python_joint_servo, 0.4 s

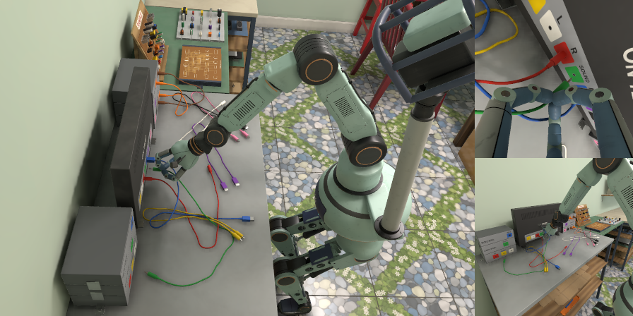R joints -3 20 113 23 -8 39, 594 21 76, 68 -1 -73, 36 -87 35, 1, tips 0 -9 133, 5 3 130, -8 6 133. Torso joints 171. Base. Camera 481 932 1123, -9 -68 -73, -100 4 9
arm.servo_j([-0.052, 0.356, 1.964, 0.400, -0.131, 0.679])
arm.gripper.move(0.001)
arm.move_thumb(0.000, -0.009, 0.133)
arm.move_index(0.005, 0.003, 0.130)
arm.move_middle(-0.008, 0.006, 0.133)
torso.move(0.171)
base.move(0.000, 0.000, 0.000)

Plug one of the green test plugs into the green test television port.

arm.servo_j([-0.042, 0.384, 1.924, 0.330, -0.114, 0.749])
arm.gripper.move(0.000)
arm.move_thumb(0.000, -0.003, 0.128)
arm.move_index(0.000, 0.000, 0.127)
arm.move_middle(0.000, 0.000, 0.126)
